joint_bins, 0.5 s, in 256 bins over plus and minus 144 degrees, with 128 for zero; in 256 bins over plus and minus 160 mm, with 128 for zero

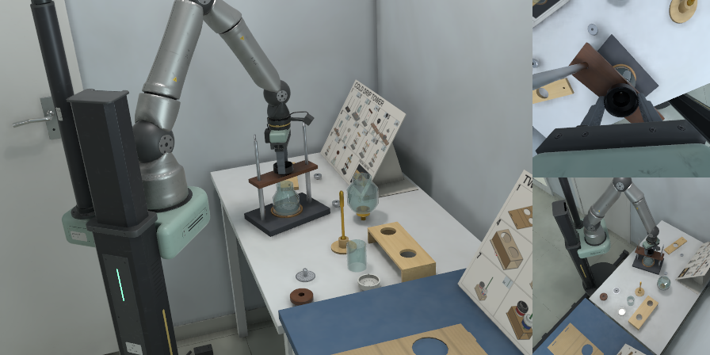R joints 13 29 -18 124 17 29 31, 402 -193 174, -1 0 -100, -97 -26 1, 58. Torso joints 550. Base. Camera -1237 -926 954, 82 40 -41, 40 -91 -9

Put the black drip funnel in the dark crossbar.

128 129 129 128 128 127 127 166 128 128 128 128
